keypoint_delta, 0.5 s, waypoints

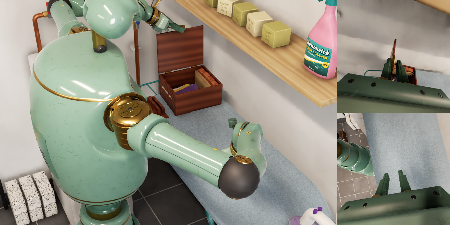R 188 1007 1132, -10 90 43, 89 -12 45, 26. L 38 855 1793, 80 54 28, 37 -7 -93, 14. Base. Camera 2016, -1 58 82, 100 1 0

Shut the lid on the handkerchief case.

L506499485497503508496498508
